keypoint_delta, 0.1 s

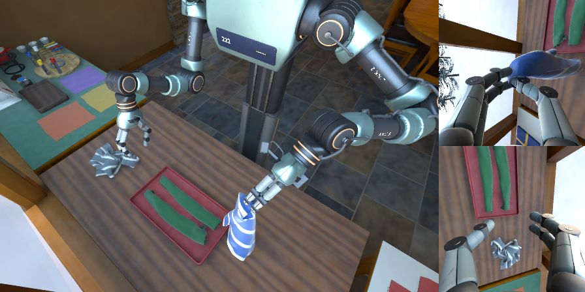R -301 622 486, -1 94 -34, -60 -28 -75, 60, tips 0 -39 146, 12 38 147, -12 38 147. L 78 484 210, -63 67 -38, 43 72 55, 0, tips 0 4 142, 12 -7 145, -12 -4 144. Base. Camera 1724, 0 78 62, 100 0 0

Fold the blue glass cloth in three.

R500500500503501503497499497t500500500i500500500m500500500 L500500500t500487493i500513494m500508496 B500500500
